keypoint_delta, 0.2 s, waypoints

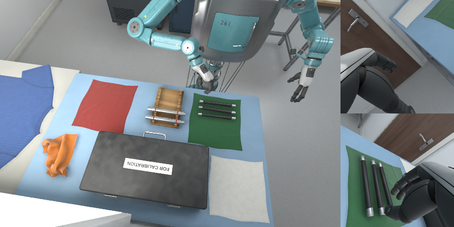R 197 721 526, 5 98 -18, 64 -17 -75, 23, tips 15 28 124, 21 66 125, 5 66 125. L 638 703 512, 0 100 2, 14 -2 99, 96, tips 15 12 123, 21 -106 124, 4 -106 125. Base. Camera 1683, 3 89 46, 100 -3 0

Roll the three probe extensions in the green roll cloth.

R493509504497500526489510530t500500500i500499500m500500500 L500500500 B500500500
